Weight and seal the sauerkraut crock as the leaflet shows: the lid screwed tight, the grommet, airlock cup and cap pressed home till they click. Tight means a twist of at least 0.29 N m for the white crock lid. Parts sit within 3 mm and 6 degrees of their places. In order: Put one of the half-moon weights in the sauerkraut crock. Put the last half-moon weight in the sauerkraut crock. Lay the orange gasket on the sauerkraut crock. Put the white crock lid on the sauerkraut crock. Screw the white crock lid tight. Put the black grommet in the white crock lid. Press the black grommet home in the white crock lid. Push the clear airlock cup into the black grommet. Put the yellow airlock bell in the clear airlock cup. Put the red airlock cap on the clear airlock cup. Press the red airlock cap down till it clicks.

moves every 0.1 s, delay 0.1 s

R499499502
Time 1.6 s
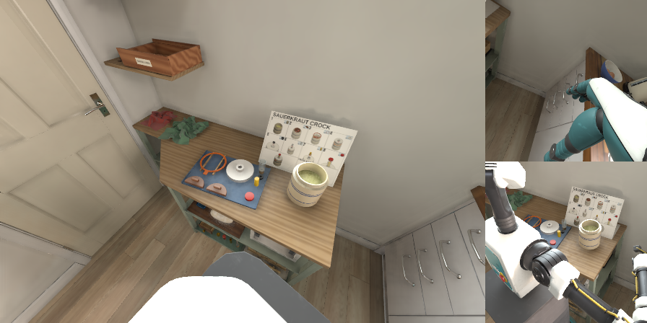C547 R645616247500600500564500577096t515488623i521606624m504606625r487607622l472604602e599568153 E540547

Rm500498500
Ri498500500m500481499r500489501l500498501
Ri496500500m500456485r500458494l502476507
Ri495500500m502446462r502437467l506446496
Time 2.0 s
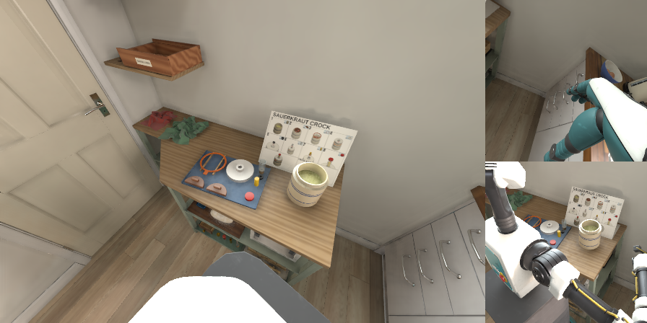C547 R645616247500600500564500577096t515488623i520606624m504592625r487598623l472602604e599568153 E540547

Rm502461457r503451448l507440468
Ri498500500m502484471l505464455
Rl501491466
Rm500499494l500501485
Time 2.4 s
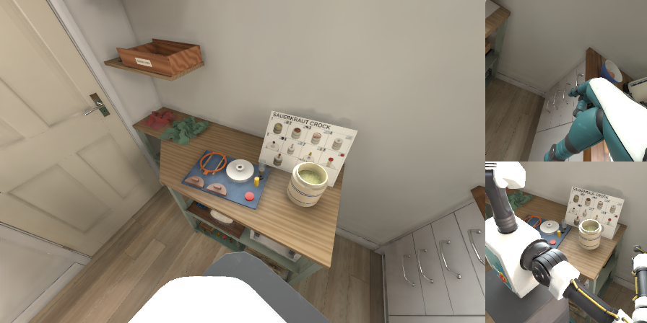C547 R645616247500600500564500577072t515488623i516605624m506544580r490539572l479537569e599568153 E540547

Rm500500495r500501495
Rl500500497 B500501503
B499502510
B498504519
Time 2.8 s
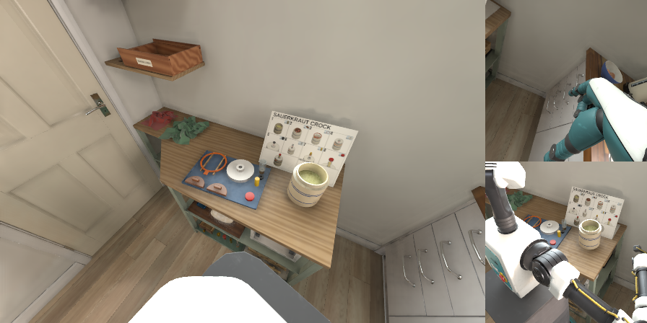C547 R645616248500600500564500577072t515488623i515606624m506543574r490540566l478539560e599568153 E540547

R499498502 B497505529
B497507540
B496509549
B495511557
